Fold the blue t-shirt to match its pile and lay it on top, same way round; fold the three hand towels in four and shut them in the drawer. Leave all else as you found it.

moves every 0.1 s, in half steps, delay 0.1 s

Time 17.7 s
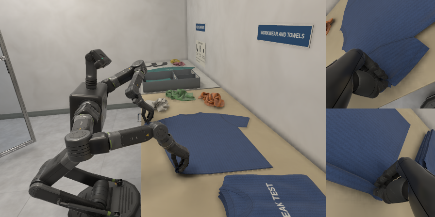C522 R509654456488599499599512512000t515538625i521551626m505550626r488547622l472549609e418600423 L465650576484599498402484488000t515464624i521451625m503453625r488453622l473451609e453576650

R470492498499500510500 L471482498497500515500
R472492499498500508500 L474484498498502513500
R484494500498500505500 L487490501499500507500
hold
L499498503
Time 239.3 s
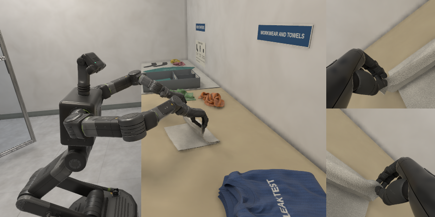C522 R544636517526596509591472531000t515544622i519561626m503557626r487551622l473553610e466592438 L522633575527596504405528485000t515461625i521446626m505446626r488453621l472451609e445592639

R468526492495498512500t504526486 L464532492500500512500
R468526492495500512500 L464532492500500512500
R469526494495500512500 L464532492498498513500
R469528494497498511500m501488494 L466532491498498513500
R471526493497498511500 L466532491498498513500e502506499
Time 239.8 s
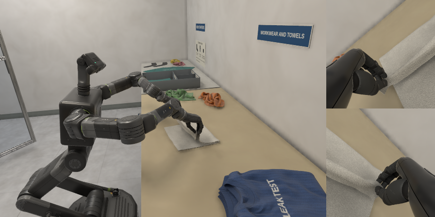C522 R536643515517598505593483532000t515544622i519561626m503557626r487551622l473553610e465593435 L513642573517599503403517484000t515461625i521446626m505446626r488453621l472451609e445595639

R468526492497500511500 L465532490500500512500
R468526492495500512500 L465530490500500512500
R471526493497498511500 L466530491499500510500
R482514496498498508500 L477520496499498507500
hold
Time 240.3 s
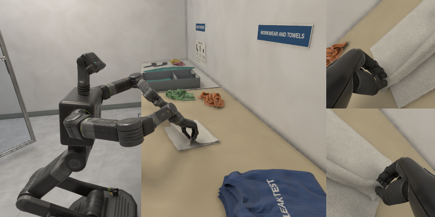C522 R529650513508600503594491534000t515544622i519561626m503557626r487551622l473553610e464594434 L506649571508600502402509483000t515461625i521446626m505446626r488453621l472451609e446596639

L498498501
hold
hold
hold
R496498497496500509500 L497498499497500511500
R497498495493500520500e508482518 L496498497495500521500
